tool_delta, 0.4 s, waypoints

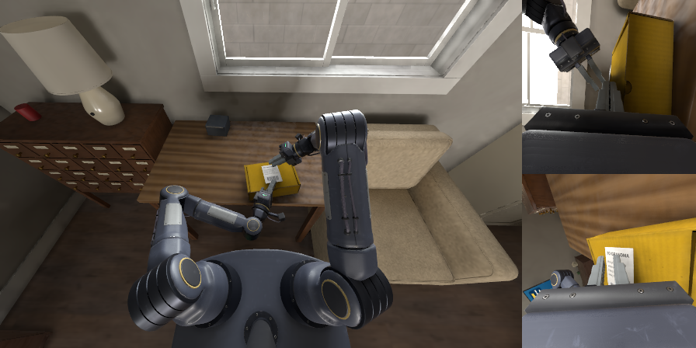R 55 629 511, -77 64 1, 64 77 -4, 14. L 54 644 408, 39 7 92, 2 100 -9, 0. Base. Head 0 54. Camera 1504, 0 81 58, 100 0 0

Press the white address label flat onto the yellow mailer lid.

R499510514500500500500 L500500500500500500501 B500500500
